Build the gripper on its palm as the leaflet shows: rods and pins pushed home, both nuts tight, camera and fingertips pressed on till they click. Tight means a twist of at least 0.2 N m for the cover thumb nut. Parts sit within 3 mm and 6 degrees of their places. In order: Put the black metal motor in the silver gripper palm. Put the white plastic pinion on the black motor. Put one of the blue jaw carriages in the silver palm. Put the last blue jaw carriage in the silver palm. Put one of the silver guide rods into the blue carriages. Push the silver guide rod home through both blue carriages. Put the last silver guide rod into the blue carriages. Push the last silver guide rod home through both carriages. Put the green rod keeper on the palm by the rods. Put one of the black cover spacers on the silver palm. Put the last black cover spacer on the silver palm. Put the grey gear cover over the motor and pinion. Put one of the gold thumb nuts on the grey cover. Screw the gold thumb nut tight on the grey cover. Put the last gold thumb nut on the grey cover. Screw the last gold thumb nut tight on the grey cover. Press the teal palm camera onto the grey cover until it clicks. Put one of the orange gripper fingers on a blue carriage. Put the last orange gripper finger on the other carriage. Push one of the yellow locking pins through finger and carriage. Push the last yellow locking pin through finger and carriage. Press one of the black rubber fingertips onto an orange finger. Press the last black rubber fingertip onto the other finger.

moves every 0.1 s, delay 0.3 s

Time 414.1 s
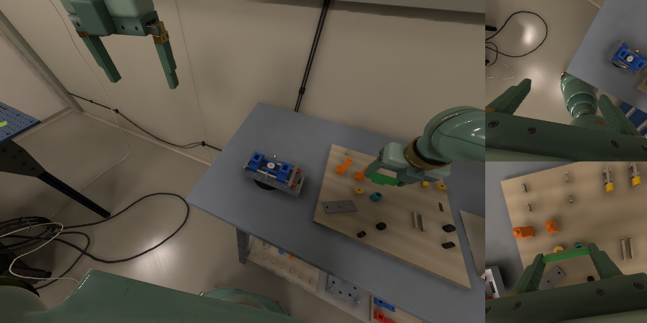C551 R600604313511597522591500458071e634540243 L456543328500600500598500480110e397500289

R445496508500456500500
R446498507500456500500
R450502506500457500500
R456506504500459500500
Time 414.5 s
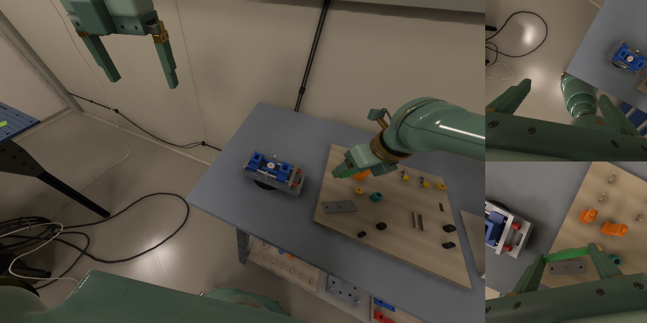C551 R573602318492597523595500531071e629541255 L456543328500600500598500480110e397500289

R471510503500470501500
R486513501500482500500
R495513500500491500500
R499511499
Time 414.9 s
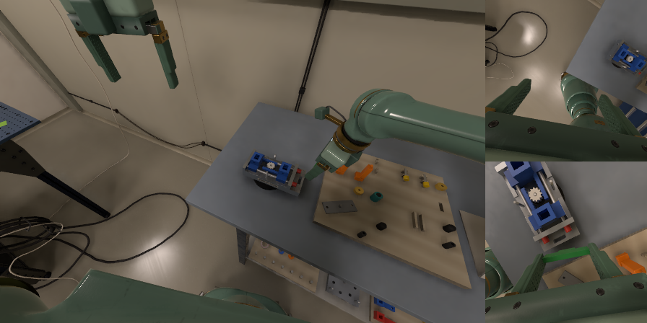C551 R551602321480597513558501581071e619545268 L456543328500600500598500480110e397500289

R500506499
R500502499501501500500
hold
hold
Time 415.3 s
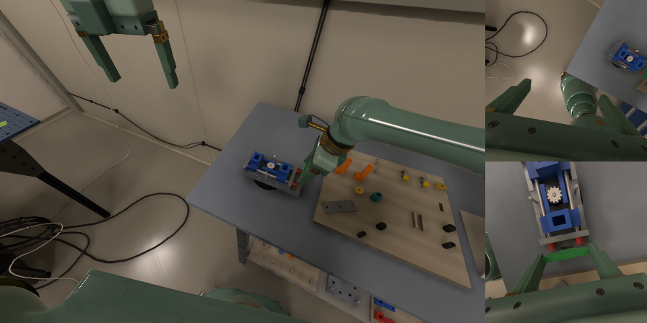C551 R547608321478597509543501590071e616549270 L456543328500600500598500480110e397500289

hold
R501503500
R501506500500500501500
R500507500
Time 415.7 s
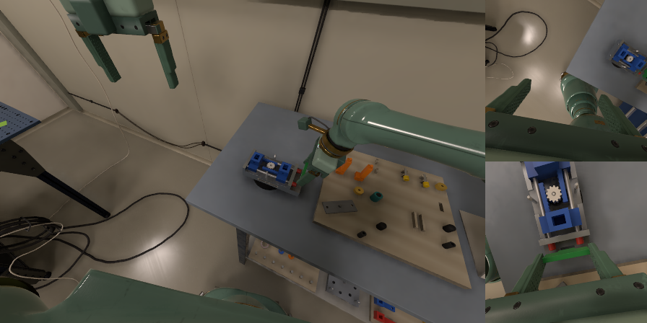C551 R547609321478597510544500590071e616549270 L456543328500600500598500480110e397500289

R500507499
R500507499
R500507500
R500507500
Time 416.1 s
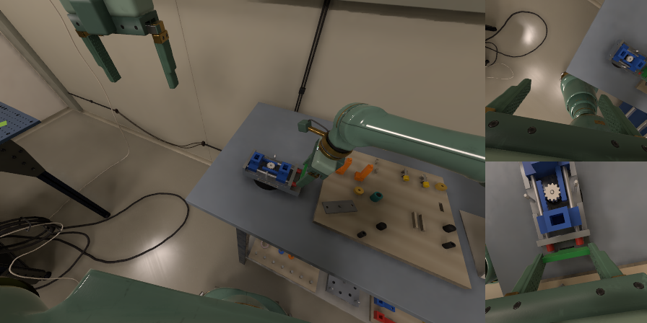C551 R548611321477597510544501590071e616551270 L456543328500600500598500480110e397500289

R501508499
R501505499
R501503499
hold
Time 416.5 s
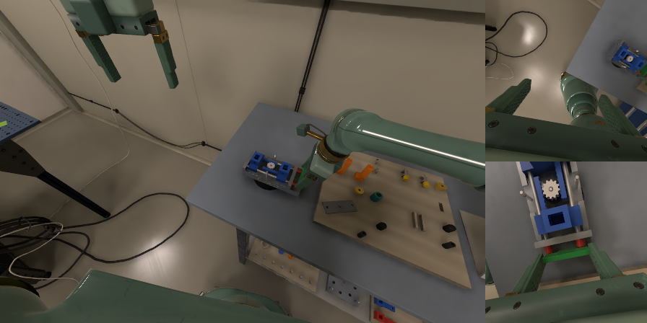C551 R547614321477597510544501590071e616553269 L456543328500600500598500480110e397500289

hold
hold
R501501499500500499514
R501501499499500499508
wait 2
